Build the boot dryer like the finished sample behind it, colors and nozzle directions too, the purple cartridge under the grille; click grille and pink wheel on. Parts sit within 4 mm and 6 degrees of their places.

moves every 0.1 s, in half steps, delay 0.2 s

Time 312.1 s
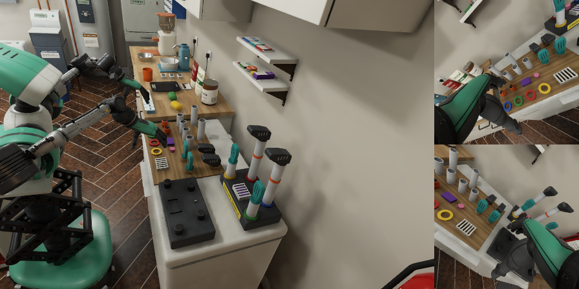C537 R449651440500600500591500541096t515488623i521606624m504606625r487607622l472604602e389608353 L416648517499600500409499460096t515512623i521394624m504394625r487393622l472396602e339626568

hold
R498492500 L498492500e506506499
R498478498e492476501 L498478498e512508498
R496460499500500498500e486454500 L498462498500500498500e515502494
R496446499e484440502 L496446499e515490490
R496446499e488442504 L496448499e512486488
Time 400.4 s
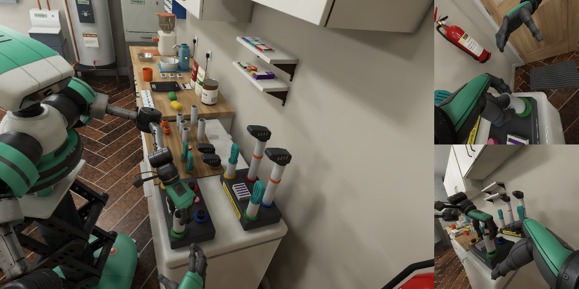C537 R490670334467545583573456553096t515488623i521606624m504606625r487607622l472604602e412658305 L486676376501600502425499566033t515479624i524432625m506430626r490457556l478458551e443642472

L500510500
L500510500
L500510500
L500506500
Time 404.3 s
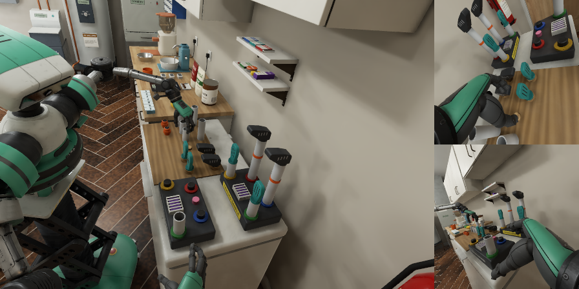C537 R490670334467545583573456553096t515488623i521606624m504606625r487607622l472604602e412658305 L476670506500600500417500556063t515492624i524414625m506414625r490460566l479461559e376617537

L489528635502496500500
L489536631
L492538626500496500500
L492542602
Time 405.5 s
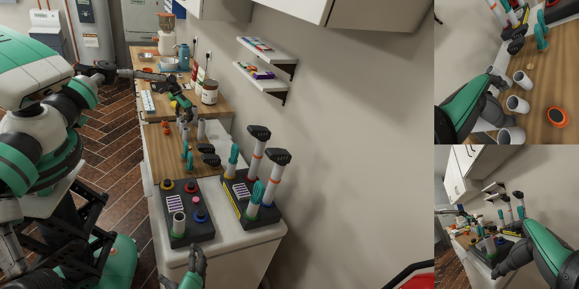C537 R490670334467545583573456553096t515488623i521606624m504606625r487607622l472604602e412658305 L472686554500600500415500552063t515492624i524414625m506414625r490460566l479461559e379621537

L498502500i500501500
L498512498t500494500i500506500m500506500
L498526498502500502500t500488500i500512500m500512500
L500536500i500512500m500512500
L500536500t500489500i500511500m500511500
L500528500t500497500i500505500m500505500
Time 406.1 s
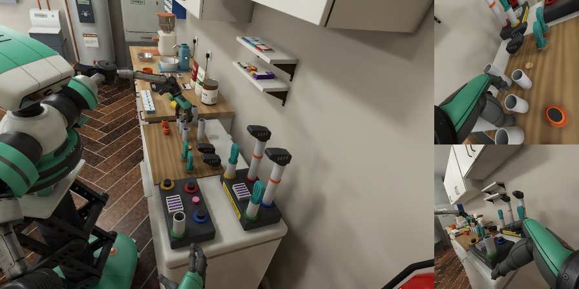C537 R490670334467545583573456553096t515488623i521606624m504606625r487607622l472604602e412658305 L472689554499600500415499552052t515487625i524420625m506420625r490460566l479461559e379622537

L500520500t500497500i500503500m500504500
L498512500t501492498i499504499m500504498
Lt503474492i498513496m500512495r500500497l500500498
Lt505460484i497520494m499520492
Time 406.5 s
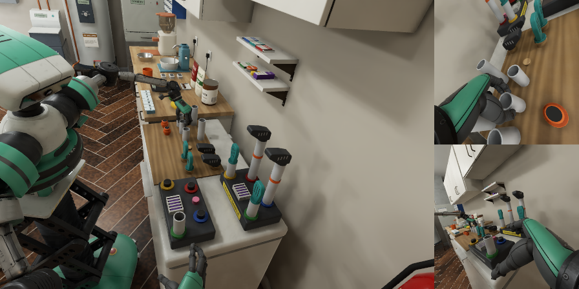C537 R490670334467545583573456553096t515488623i521606624m504606625r487607622l472604602e412658305 L472695554499600501415499552036t515480625i524429625m506428626r490460566l479461559e381623536

Lr500500497l501500497
Lt504462485i498521494m500521493r500500497
Lt503465487i498520494m500519493l501499497
L500498500t502471491i498516496m500516495r500500497
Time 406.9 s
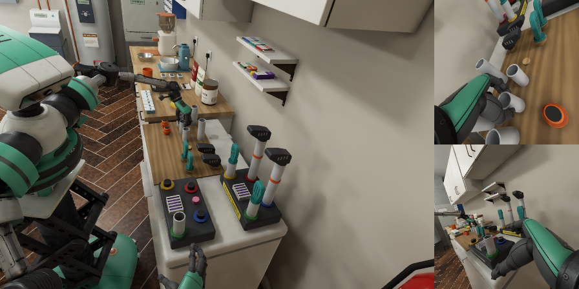C537 R490670334467545583573456553096t515488623i521606624m504606625r487607622l472604602e412658305 L472695554499600501415499552032t515476624i523430625m505429625r490460563l479461557e380623536

L500482500t501478494i498512497m500512496r500500497l500500498
L500458500t500485496i499509498m501509497l500500498
L499428492t500489498i500506499m501507499r500499497l500500498
L499408476500502500500t499492498i500505499m500505499l500499498
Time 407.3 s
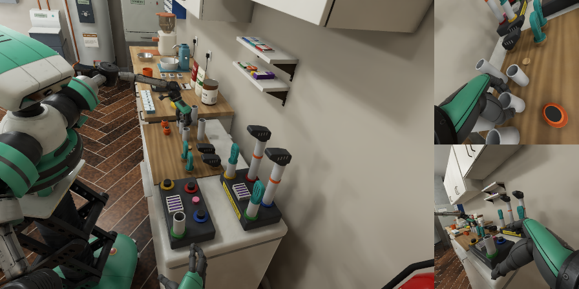C537 R490670334467545583573456553096t515488623i521606624m504606625r487607622l472604602e412658305 L472694554499600501415499552032t515477624i523431625m505429625r490460560l479460554e380623536

L497398448500504500500t500489498m500506499
L497400420500504500500t501486497i499506499m500507498r500499499l500499499
L495414398500504500500t501481496i499509498m500510497l500499499
L496430385498506500500t502480495r499499499
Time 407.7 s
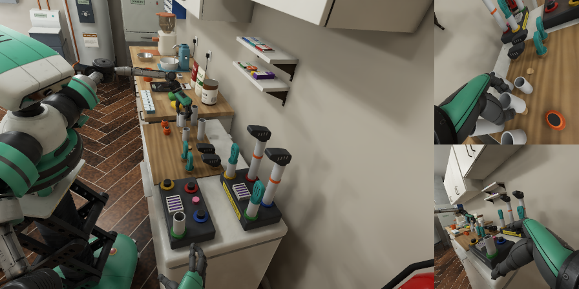C537 R490670334467545583573456553096t515488623i521606624m504606625r487607622l472604602e412658305 L472677549499600501415499553034t514479624i524431625m506429626r490459557l479459552e375618537

L494448376498506500500t502479495i498511497m499512496r499498499
L494458372498506500500t502480495i498510497
L495468367498506500500
L495476365498506500500t502481496i499509498m500510497
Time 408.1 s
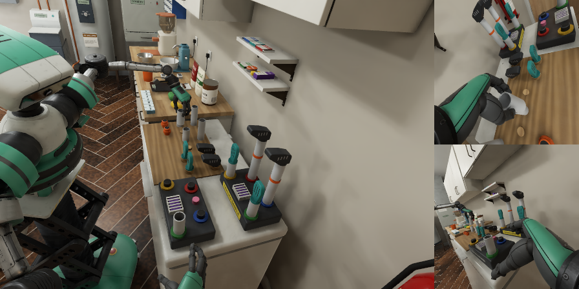C537 R490670334467545583573456553096t515488623i521606624m504606625r487607622l472604602e412658305 L471662526500600501417499556033t514478624i524431625m506429626r490458556l478458551e369614536

L495486363498506500500
L495490363500506500500t501479495m500511497
L495496365500506500500t501481496m500510497
L495500365498504500500
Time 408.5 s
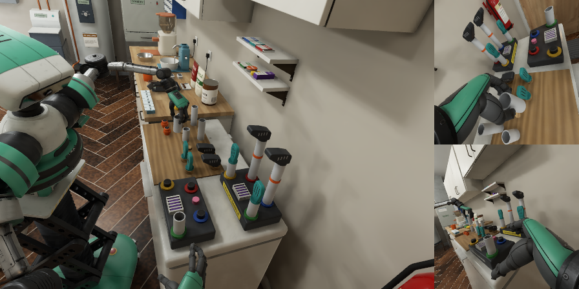C537 R490670334467545583573456553096t515488623i521606624m504606625r487607622l472604602e412658305 L470657499499600501420499559033t515478624i524432625m506430625r490457556l478458551e371614537

L495506363498504500500t501484496i499508498m500509497
L495512363498506500500t501485497i499507498
L497518365498506500500t501486497m500508497e599556472
L495524367498504500500i499506499e603552459
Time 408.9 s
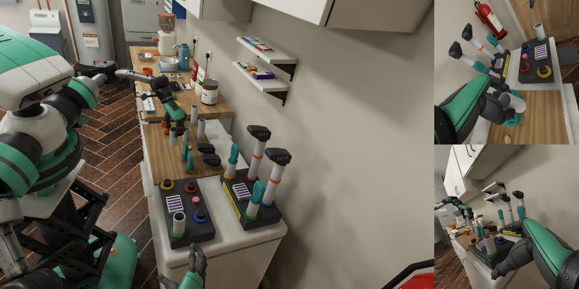C537 R490670334467545583573456553096t515488623i521606624m504606625r487607622l472604602e412658305 L469657471499600501422499562033t515478624i524432625m506430626r490457556l478458551e384622536

L494534372500504500500e598550452
L495544383500504500500t501483497i499507499
L496548416m500509497
L497550450t501485497
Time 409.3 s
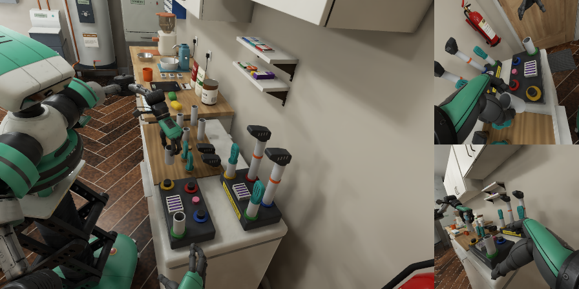C537 R490670334467545583573456553096t515488623i521606624m504606625r487607622l472604602e412659305 L468662444499600501424498565033t515479624i524431625m506430625r490457556l478458551e405633528

L497536478t501487497i499506498m499508498
L499520494t501489498i499505499m499507499
L500506502500502498500t501490498i499504499m500506498
L500504502t501489498i499505499m500506498
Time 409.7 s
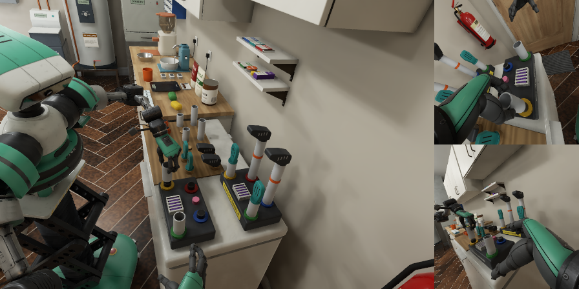C537 R490670334467545583573456553096t515488623i521606624m504606625r487607622l472604602e412658305 L467672431498600501425498566033t515479625i524432626m507430625r490457556l478458551e414640522

Li499505499
Lt501488498
Lt501487498
Li499506499m500507498
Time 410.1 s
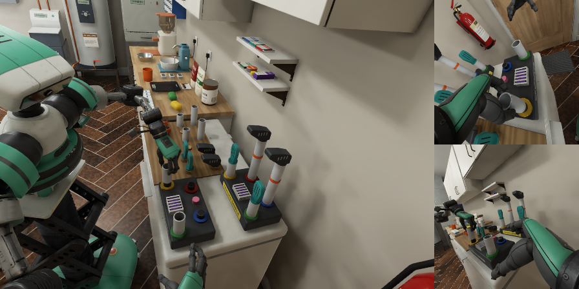C537 R490670334467545583573456553096t515488623i521606624m504606625r487607622l472604602e412658305 L468673431499600501425499566034t515479625i524431626m506430626r490457556l478458551e413640522

Lt501488498
L500502500
L500504498t501489498i499505499m500506498
L500508498t500490498i499504499m500505498
L500510500502500498500t500491498
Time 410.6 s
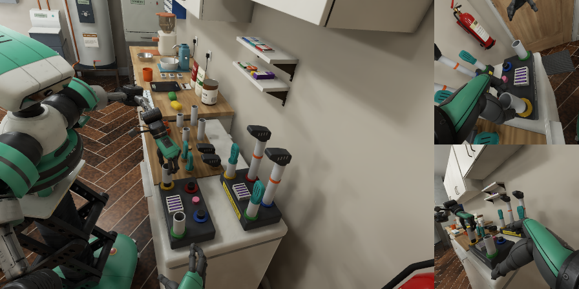C537 R490670334467545583573456553096t515488623i521606624m504606625r487607622l472604602e412658305 L468673431499600501425499566034t515479625i524431626m506430626r490457556l478458551e413641522

L500510500
L500510500t501488498i499505499m500506499
L500510500t501483497i499507498m500508498
L500510500t501481496i499508498m500509497
